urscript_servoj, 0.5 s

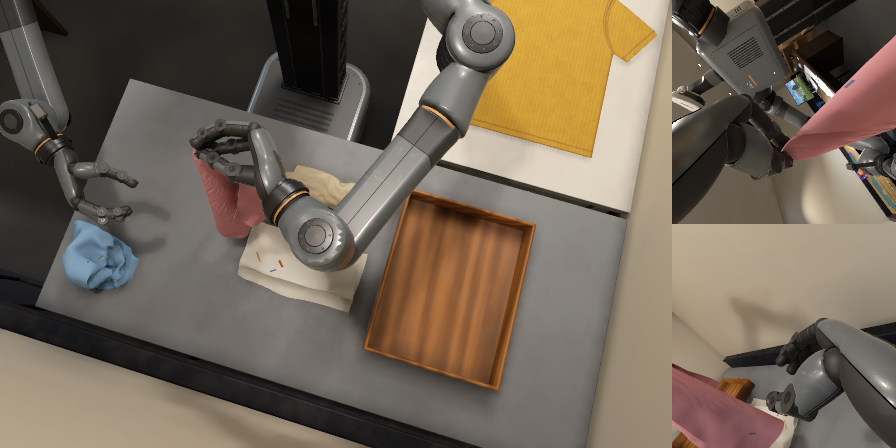R joints 36 55 -61 79 -10 30 145, 614 -91 282, -16 94 -31, 99 16 -1, 34, tips 17 21 123, 26 72 124, 6 72 124, -15 72 121. L joints 63 60 -65 71 -14 96 -2, 545 102 499, 12 -98 -18, 99 12 0, 0, tips 14 -42 123, 24 -49 125, 6 -51 125, -13 -48 121. Torso joints 819. Base. Camera 721 349 1165, -19 -6 -98, -30 95 0
servoj([0.6280, 0.9518, -1.0678, 1.3776, -0.1677, 0.5299, 2.5280]) # right
rq_move(164) # right
set_thumb([0.017, 0.021, 0.123]) # right
set_index([0.026, 0.072, 0.124]) # right
set_middle([0.006, 0.072, 0.124]) # right
set_ring([-0.015, 0.072, 0.121]) # right
servoj([1.1046, 1.0480, -1.1294, 1.2398, -0.2408, 1.6838, -0.0401]) # left
rq_move(255) # left
set_thumb([0.014, -0.042, 0.123]) # left
set_index([0.024, -0.049, 0.125]) # left
set_middle([0.006, -0.051, 0.125]) # left
set_ring([-0.013, -0.048, 0.121]) # left
set_torso([0.819])
set_base([0.000, 0.000, 0.0000])

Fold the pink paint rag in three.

servoj([0.6366, 0.9506, -1.0741, 1.3676, -0.1676, 0.5433, 2.5305]) # right
rq_move(165) # right
set_index([0.026, 0.073, 0.124]) # right
set_middle([0.006, 0.073, 0.125]) # right
servoj([1.1110, 1.0388, -1.1330, 1.2270, -0.2431, 1.7037, -0.0422]) # left
set_thumb([0.020, -0.066, 0.112]) # left
set_index([0.023, -0.033, 0.117]) # left
set_middle([0.006, -0.043, 0.121]) # left
set_base([0.000, 0.000, -0.0001])
